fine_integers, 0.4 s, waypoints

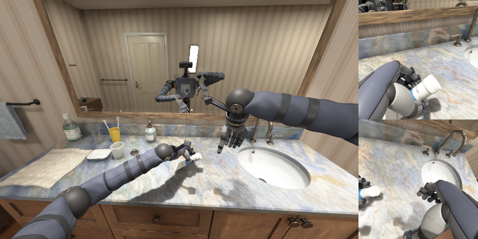R 549 -158 1134, -10 21 -97, 77 -60 -20, 80, tips 15 -1 124, 21 94 125, 4 95 126, -13 95 121, -27 95 107. L 646 -46 978, 8 -60 -80, -99 5 -14, 27, tips 15 -24 124, 22 -64 124, 4 -66 124, -12 -68 122, -28 -65 110. Camera 143 4 1433, 91 5 -41, 5 -100 0
54924,-15817,113361,-26203,-12647,-72,8006,1450,-69,12428,2116,9423,12540,380,9451,12551,-1257,9488,12137,-2708,9467,10711,64585,-4571,97814,18003,-19843,7379,2683,1521,-2363,12420,2197,-6444,12438,414,-6647,12448,-1204,-6767,12171,-2759,-6462,10955

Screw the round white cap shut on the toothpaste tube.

54143,-20299,113000,-25121,-15590,-87,8005,1458,-59,12431,2116,9448,12562,384,9471,12552,-1248,9528,12202,-2726,9613,10688,65068,-6077,94225,19841,-21741,5048,1183,1825,-5571,11313,2037,-4346,11606,425,-6067,12250,-1164,-6500,12057,-2757,-6510,10957
